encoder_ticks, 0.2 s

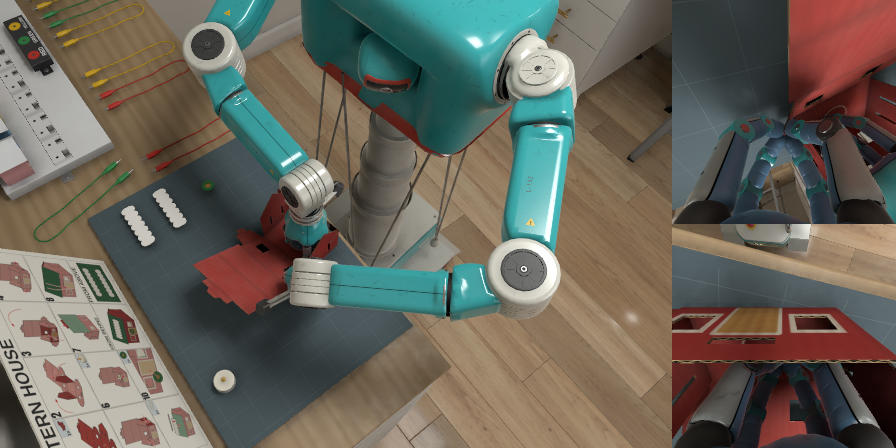R joints 80 1 -79 73 75 -82 37, 384 100 22, 3 1 -100, 65 76 3, 0, tips 0 -3 123, 6 0 123, 0 4 123, -6 0 123. L joints 71 51 -77 91 106 -72 167, 444 168 54, -23 -31 -92, 51 -85 16, 3, tips 0 10 121, 9 0 121, 0 -7 120, -8 0 120. Torso joints 468. Base. Camera 707 453 1017, -35 -31 -88, -71 70 4
2953,2065,1153,2874,2897,1112,2466,0,0,-3,123,6,0,123,0,4,123,-6,0,123,2854,2625,1171,3079,3252,1234,3953,3,0,10,121,9,0,121,0,-7,120,-8,0,120,468,0,0,2048

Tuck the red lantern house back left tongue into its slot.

2942,2059,1143,2867,2895,1118,2464,0,0,25,98,-32,0,84,0,-32,84,33,0,84,2854,2625,1171,3077,3252,1233,3952,0,0,7,121,5,0,119,0,-5,119,-6,0,119,468,0,0,2048
